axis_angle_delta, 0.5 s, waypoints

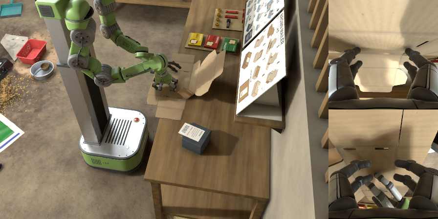R 431 -57 835, 8 21 -97, -100 2 -8, 46, tips 19 -31 131, 18 31 130, -18 31 131, -18 -32 131. L 464 59 830, 80 0 -61, 0 100 0, 101, tips 19 57 147, 18 -60 147, -18 -61 147, -18 61 146. Base. Camera 753 -1425 2286, -16 63 -76, 98 20 -4

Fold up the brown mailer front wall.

right position: -4.4 0.3 -0.6; rotation: -0.52 -0.85 -0.11 11.0; gripper: 4.6; index: 0.0 0.0 0.0; middle: 0.0 0.0 0.0; ring: 0.0 0.1 0.0
left position: 3.0 5.0 0.1; rotation: 0.02 1.00 0.02 29.9; gripper: 12.6; thumb: 0.0 1.7 -0.1; index: 0.0 -1.4 -0.1; middle: 0.0 -1.3 0.0; ring: 0.0 1.3 0.0
base: 0.0 0.0 0.0
